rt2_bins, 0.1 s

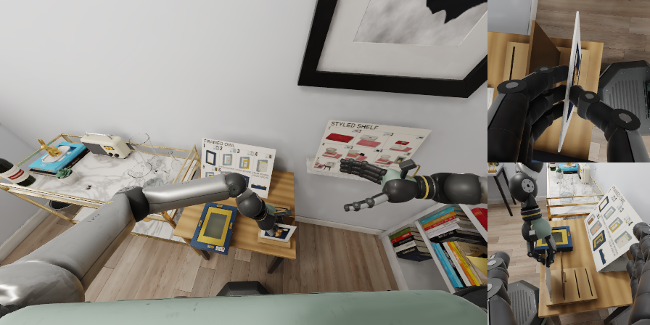R 399 -326 428, 30 89 -34, 95 -30 7, 126, tips 0 -75 145, 23 74 147, 0 74 147, -23 74 147. L 377 -140 178, 4 -48 -88, -98 15 -12, 0, tips 0 7 144, 23 -6 146, 0 -6 146, -23 -6 146. Base. Camera 132 -5 843, 66 -2 -75, -3 -100 0

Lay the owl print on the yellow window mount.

0 128 128 128 128 128 128 0 128 128 128 128 128 128 128 128 128 128 128 128 131 137 136 128 128 126 255 128 128 128 128 128 128 128 128 128 128 128 128 128 128 128
